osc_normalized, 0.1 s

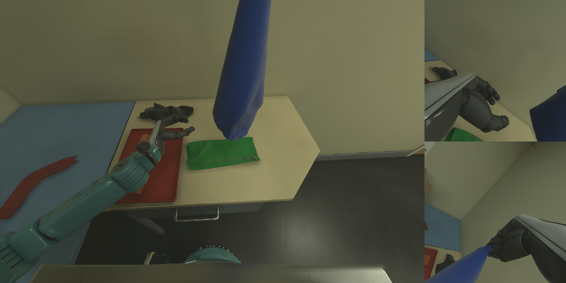R 552 -78 1395, 22 41 -89, 42 78 46, 0, tips 15 42 125, 23 49 125, 5 45 124. L 503 82 997, 46 -88 -11, -88 -47 0, 36, tips 15 -21 125, 21 -73 125, 4 -73 125. Base. Head 0 52. Camera 142 0 1360, 62 0 -78, 0 -100 0

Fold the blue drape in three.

[0.022, -0.005, 0.007, -0.002, -0.007, -0.069, 0.99, 0.000, 0.000, 0.000, 0.000, 0.000, 0.000, 0.000, 0.000, 0.000, -0.014, -0.002, -0.031, -0.012, -0.006, 0.034, 0.24, 0.000, 0.000, 0.000, 0.000, 0.000, 0.000, 0.000, 0.000, 0.000, 0.000, 0.000, 0.000, 0.000, 0.000]
